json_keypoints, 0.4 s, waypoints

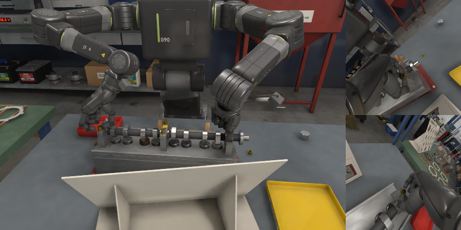R 471 -191 159, 1 1 -100, 45 -89 -1, 9, tips 17 29 107, 18 64 108, 7 44 74, -10 40 66, -22 39 59. L 468 201 159, 0 -1 -100, 100 -5 0, 9, tips 18 -30 106, 18 -64 108, 6 -44 74, -10 -41 66, -22 -39 60. Base. Camera 1079 128 582, -86 -13 -50, -13 99 -2
{"right": {"points": [470.0, -192.2, 278.8, 464.6, -177.7, 158.9, 478.0, -204.0, 158.7], "thumb": [17.4, 29.5, 106.7], "index": [17.7, 64.3, 107.8], "middle": [6.7, 43.6, 74.3], "ring": [-10.2, 40.2, 65.8], "little": [-21.7, 39.2, 59.2]}, "left": {"points": [467.7, 202.5, 279.0, 482.3, 200.4, 159.0, 453.3, 201.7, 158.9], "thumb": [17.7, -29.7, 106.5], "index": [17.8, -64.0, 107.7], "middle": [6.4, -43.5, 74.2], "ring": [-9.8, -40.6, 65.7], "little": [-21.6, -39.2, 59.5]}, "base": [0.0, 0.0, 0.000]}

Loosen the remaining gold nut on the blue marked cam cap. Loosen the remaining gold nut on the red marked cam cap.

{"right": {"points": [470.5, -188.5, 279.7, 470.1, -172.8, 159.7, 470.4, -203.5, 159.7], "thumb": [17.5, 29.5, 105.9], "index": [18.0, 64.2, 107.4], "middle": [6.6, 43.8, 73.7], "ring": [-10.2, 40.2, 66.0], "little": [-21.6, 39.1, 59.5]}, "left": {"points": [468.0, 201.1, 278.8, 481.1, 194.4, 158.8, 455.6, 208.8, 158.8], "thumb": [17.2, -28.9, 105.8], "index": [17.8, -63.7, 107.7], "middle": [6.4, -43.7, 73.7], "ring": [-9.8, -40.6, 65.8], "little": [-21.4, -39.2, 59.6]}, "base": [0.2, 0.1, 0.000]}
